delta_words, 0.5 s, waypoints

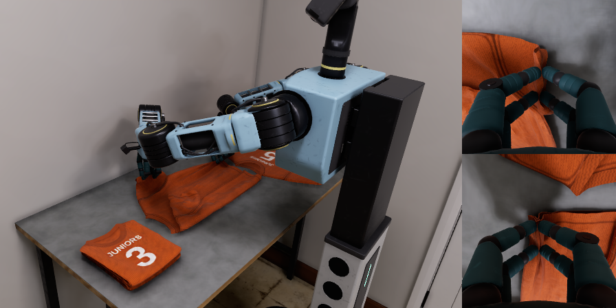R 9 711 1359, -8 99 6, 79 11 -61, 0, tips 18 -10 129, 19 6 128, -19 8 128, -19 -8 128. L -226 693 1167, -4 100 2, -49 -4 87, 0, tips 19 11 128, 19 -5 127, -19 -7 128, -19 8 128. Base. Camera 747, 3 45 89, 100 -8 0

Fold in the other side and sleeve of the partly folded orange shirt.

R right 6 up 12 near 4 tipaway 3 tipleft 5t500524486i500468476m500467475r500533476 L right 30 up 29 near 19 tipaway 3 ccw 12 tipleft 3t500477487i500529478m500532476r500467476
